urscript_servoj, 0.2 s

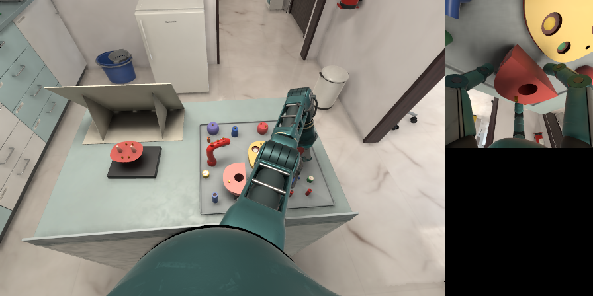R joints 30 56 37 -28 -106 -46, 560 -333 911, 24 -14 -96, 94 28 20, 97, tips 0 -57 153, 49 28 153, -49 28 153. Torso joints 694. Base. Head -5 54. Camera 102 -6 1579, 58 -5 -81, -9 -100 0
servoj([0.5187, 0.9752, 0.6525, -0.4937, -1.8454, -0.7964])
rq_move(87)
set_thumb([0.000, -0.057, 0.153])
set_index([0.049, 0.028, 0.153])
set_middle([-0.049, 0.028, 0.153])
set_torso([0.694])
set_base([0.000, 0.000, 0.0000])
set_head([-0.0856, 0.9507])

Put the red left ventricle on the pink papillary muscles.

servoj([0.5187, 0.9751, 0.6402, -0.4921, -1.8341, -0.7890])
rq_move(86)
set_index([0.050, 0.028, 0.153])
set_middle([-0.050, 0.028, 0.153])
set_base([0.000, 0.000, -0.0002])
set_head([-0.0832, 0.9506])
